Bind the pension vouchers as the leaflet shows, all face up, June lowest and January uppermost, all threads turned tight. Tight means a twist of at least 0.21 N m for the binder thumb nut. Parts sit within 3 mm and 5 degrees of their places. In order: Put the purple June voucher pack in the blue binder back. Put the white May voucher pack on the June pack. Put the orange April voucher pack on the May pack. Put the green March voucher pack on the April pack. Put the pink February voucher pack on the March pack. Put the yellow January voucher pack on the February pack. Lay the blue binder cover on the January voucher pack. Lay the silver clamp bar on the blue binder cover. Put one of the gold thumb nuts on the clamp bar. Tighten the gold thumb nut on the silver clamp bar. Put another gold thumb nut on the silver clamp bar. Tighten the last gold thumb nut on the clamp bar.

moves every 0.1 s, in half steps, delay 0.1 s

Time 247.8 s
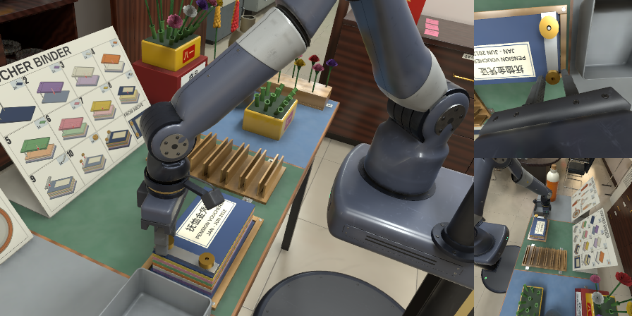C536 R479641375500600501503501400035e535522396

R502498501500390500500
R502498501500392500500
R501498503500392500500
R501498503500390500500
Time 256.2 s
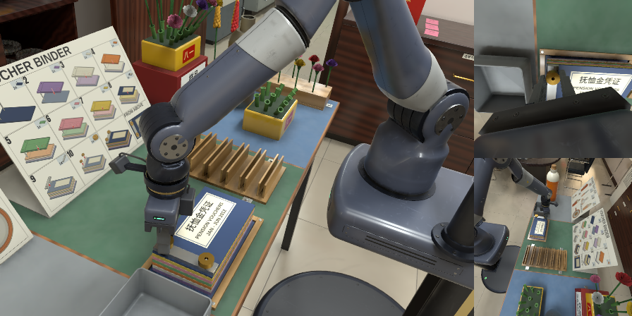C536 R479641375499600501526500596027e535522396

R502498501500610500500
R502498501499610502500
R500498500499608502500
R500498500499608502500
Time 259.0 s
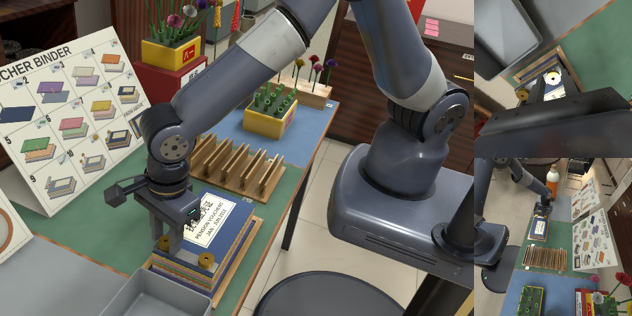C536 R479642375500600501412499548035e535522396

R502498501500390500500
R500498500500390500500
R502498501500390500500
R501500503501390498500
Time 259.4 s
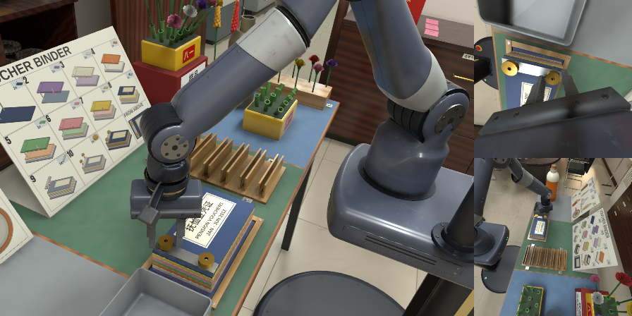C536 R479642375499600501406499467035e535522396

R502498501501392498500
R502498501498390499500
R502498501498390499500
R501498503500392500500
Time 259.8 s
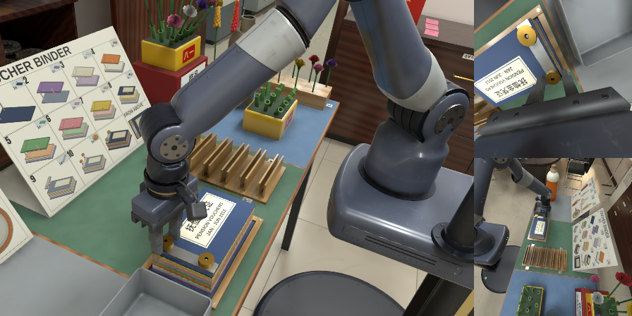C536 R479642375499600500462500407035e535522396

R502498501500392500500
R502498501500390500500
R502498501500390500500
R502498501501392498500
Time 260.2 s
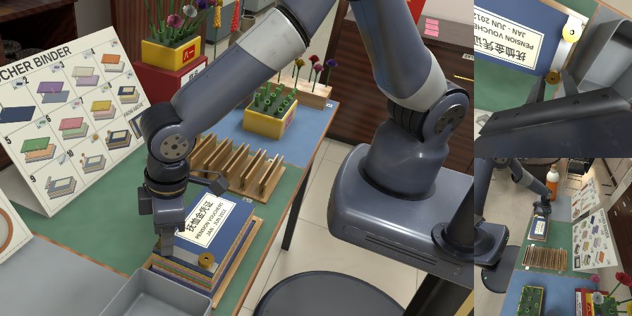C536 R479642375499600500542500409035e535522396

R502500501501390498500
R502500501500392500500
R501498503500390500500
R501498503500390500500
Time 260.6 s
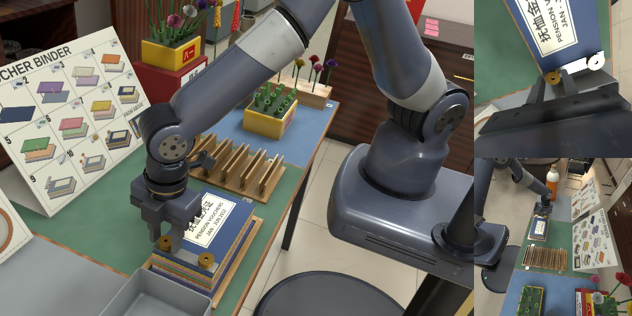C536 R479642375500600500596500471035e535522396

R502498501500392500500
R502498501500392500500
R502498501500390500500
R502498501500392500500
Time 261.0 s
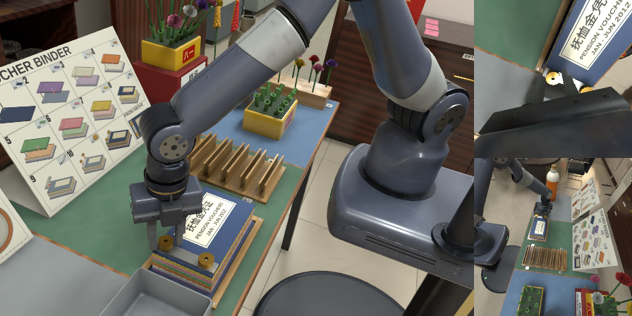C536 R479642375500600501586500551035e535522396

R502498501500390500500
R502498501500392500500
R501498503500392500500
R501498503500398500500
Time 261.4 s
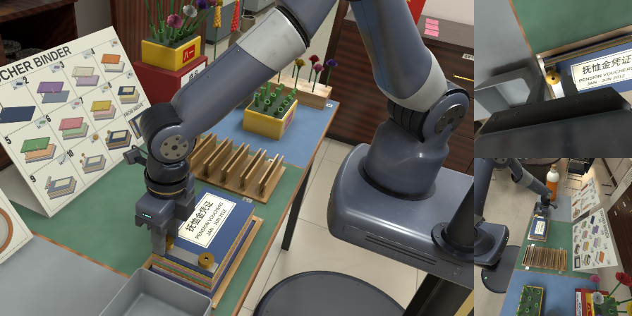C536 R479641375499600501519499598035e535522396

R502498501500438500500
R502500501500478500500
hold
hold
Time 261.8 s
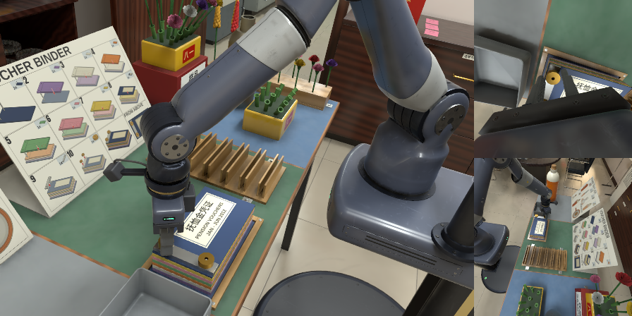C536 R479642375499600501481499598035e535522396

R502498501500548500465
R502498501500594500500
R502498501500608500500
R502498501499608502500
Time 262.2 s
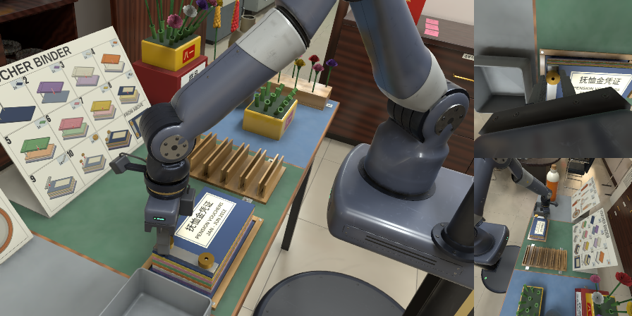C536 R479642375500600501526499597027e535522396

R502498501499610502500
R502498501499610502500
R502498501500608500500
R502498501499608502500
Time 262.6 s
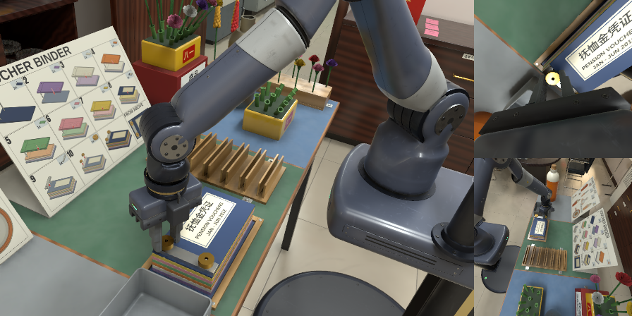C536 R479642375500600501589500546027e535522396

R500498500499610502500
R500498500499610502500
R500498500499610502500
R500498500499610502500
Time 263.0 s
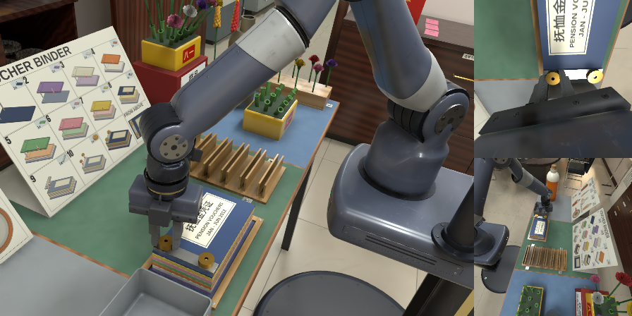C536 R479642375500600500594500465027e535522396

R500498500499610502500
R500498500501608503500
R500498500501610503500
R500498500499610502500
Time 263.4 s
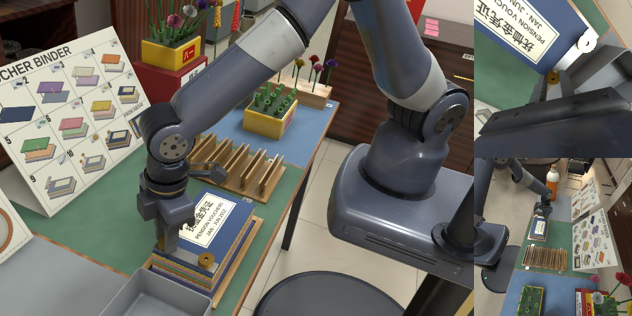C536 R479642375500600500537501407027e535522396

R500498500499610502500
R502498501499608502500
R502498501499608502500
R502498501500610500500
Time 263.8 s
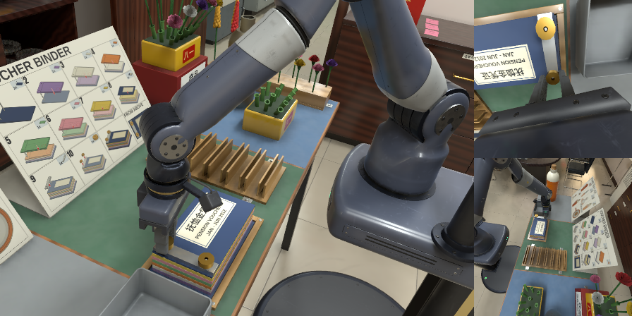C536 R479642375500600500456500410027e535522396

R500498500500608500500
R500498500499610502500
R502498501499610502500
R502498501501608503500
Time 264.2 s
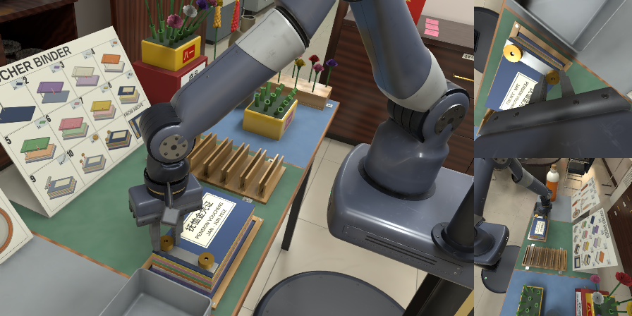C536 R479642375500600500404500473027e535522396

R502498501501608503500
R502498501499610502500
R502498501499610502500
R502498501499594502510
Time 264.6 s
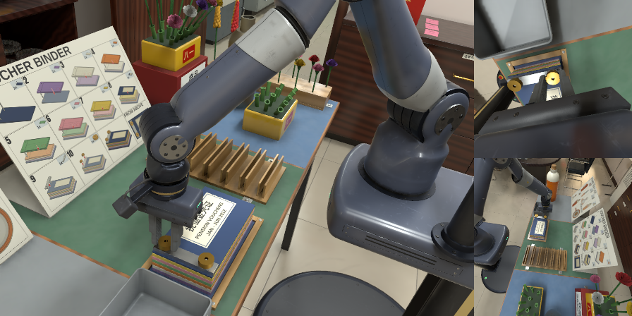C536 R479642375500600500415500553027e535522396

R502498501500516500508
R502498501500434500500
R501500503500398500500
R501498503500392500500
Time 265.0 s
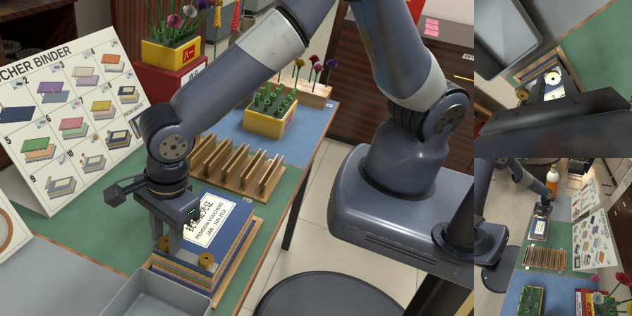C536 R479642375500600500412500547035e535522396

R502498501500392500500
R502498501500390500500
R502498501500392500500
R502498501500392500500
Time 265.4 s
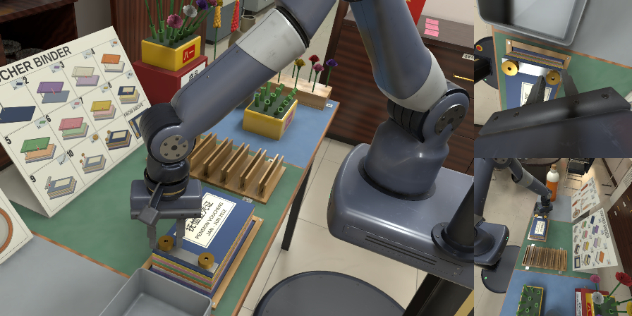C536 R479642375499600501406500467035e535522396

R502498501500390500500
R501498503500392500500
R501500503501392498500
R502500501501390498500
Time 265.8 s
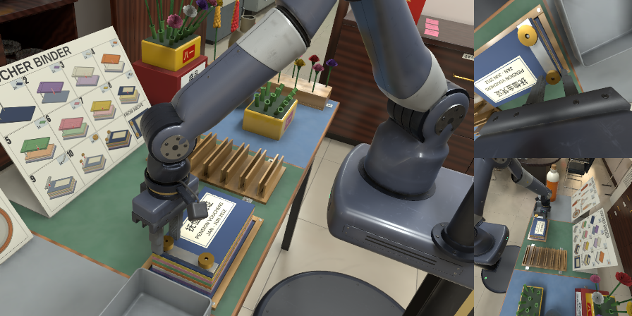C536 R479642375499600501462500408035e535522396

R500498500500392500500
R502498501500392500500
R502498501500390500500
R502498501501390498500
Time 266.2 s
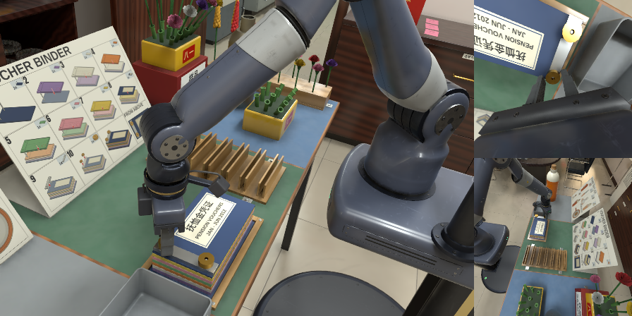C536 R479642375499600501543501410035e535522396

R501498503501392498500
R502500501500392500500
R502498501498390499500
R502498501500392500500
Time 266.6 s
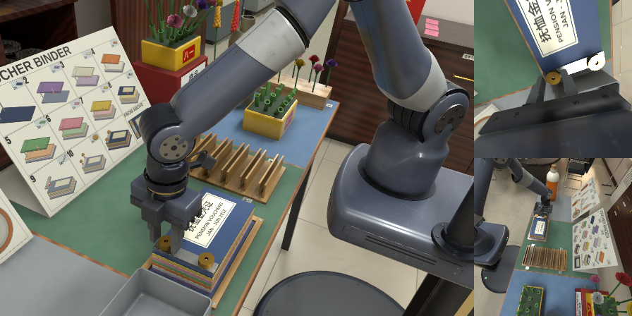C536 R479642375499600501596501471035e535522396

R501498503500392500500
R502498501500390500500
R502498501500390500500
R502498501500390500500
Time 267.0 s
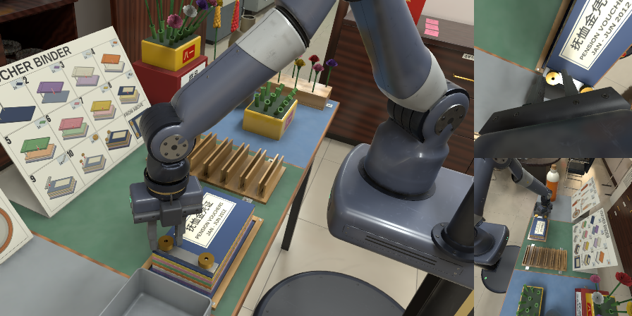C536 R479642375499600500586500552035e535522396

R502498501500390500500
R501498503500392500500
R502498501500392500500
R502500501500400500500
